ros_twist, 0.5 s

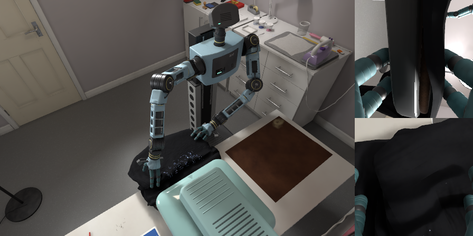R 370 -705 854, 18 -40 -90, -97 9 -23, 112, tips 18 -66 131, 19 66 131, -19 67 130, -19 -64 132. L 267 -336 799, 4 -97 -22, 1 -22 98, 44, tips 18 31 131, 19 -29 131, -19 -29 131, -19 31 131. Camera 995 -825 1991, -59 31 -74, 53 85 -7

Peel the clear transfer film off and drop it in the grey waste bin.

right_twist: {linear: {x: -0.045, y: 0.006, z: 0.005}, angular: {x: 0.00, y: -0.07, z: 0.00}}
right_gripper: {position: 0.112}
right_thumb: {thumb_x: 0.000, thumb_y: 0.000, thumb_z: 0.000}
right_index: {index_x: 0.000, index_y: 0.000, index_z: 0.000}
right_middle: {middle_x: 0.000, middle_y: -0.002, middle_z: 0.001}
right_ring: {ring_x: 0.000, ring_y: 0.000, ring_z: 0.000}
left_twist: {linear: {x: -0.028, y: 0.002, z: 0.001}, angular: {x: 0.00, y: 0.01, z: -0.12}}
left_gripper: {position: 0.029}
left_thumb: {thumb_x: 0.000, thumb_y: -0.014, thumb_z: -0.003}
left_index: {index_x: 0.000, index_y: 0.025, index_z: -0.005}
left_middle: {middle_x: 0.000, middle_y: 0.029, middle_z: -0.006}
left_ring: {ring_x: 0.000, ring_y: -0.024, ring_z: -0.006}
